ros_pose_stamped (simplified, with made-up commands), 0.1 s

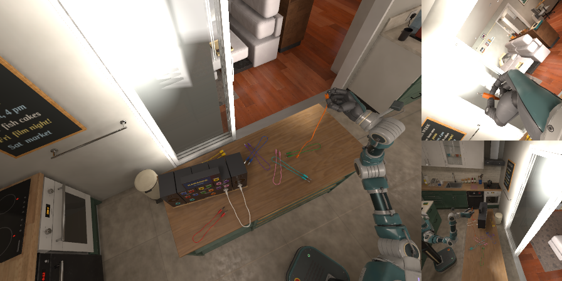R 578 -392 1621, 93 36 4, 36 -93 -1, 1, tips 17 34 106, 20 55 109, 6 45 63, -10 43 56, -22 42 51. Base. Camera 549 236 2213, 41 -35 -84, -79 -59 -14
pose: {position: {x: 0.5785, y: -0.3925, z: 1.6214}, orientation: {x: -0.682, y: -0.122, z: -0.708, w: 0.135}}
gripper: {position: 0.0007}
thumb: {thumb_x: 0.0174, thumb_y: 0.0343, thumb_z: 0.1064}
index: {index_x: 0.0196, index_y: 0.0553, index_z: 0.1085}
middle: {middle_x: 0.0062, middle_y: 0.0447, middle_z: 0.0628}
ring: {ring_x: -0.0101, ring_y: 0.0428, ring_z: 0.0556}
little: {little_x: -0.0218, little_y: 0.0416, little_z: 0.0509}
base: {forward: 0.0000, left: 0.0000, turn_left: 0.000}

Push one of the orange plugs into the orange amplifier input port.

gripper: {position: 0.0000}
thumb: {thumb_x: 0.0183, thumb_y: 0.0406, thumb_z: 0.1034}
index: {index_x: 0.0204, index_y: 0.0484, index_z: 0.1045}
middle: {middle_x: 0.0062, middle_y: 0.0445, middle_z: 0.0626}
ring: {ring_x: -0.0107, ring_y: 0.0422, ring_z: 0.0559}
little: {little_x: -0.0211, little_y: 0.0407, little_z: 0.0518}
base: {forward: 0.0001, left: 0.0001, turn_left: 0.000}
